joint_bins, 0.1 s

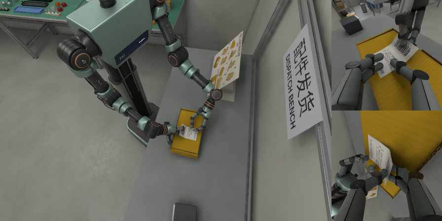R joints -3 -4 95 36 -72 128, 482 -75 112, 34 61 -72, -56 -48 -67, 0, tips 0 -6 145, 12 10 148, -12 6 146. L joints 27 -5 47 56 -79 -24, 534 -18 114, -1 -86 -51, -98 12 -18, 13, tips 0 16 146, 12 -14 146, -12 -14 147. Torso joints 871. Base. Camera 716 -375 1076, -36 31 -88, 77 64 -9

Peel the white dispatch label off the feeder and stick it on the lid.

128 128 128 128 128 128 0 128 128 128 128 128 128 128 128 128 131 128 120 129 131 124 27 128 128 128 128 128 128 128 128 128 128 128 128 128
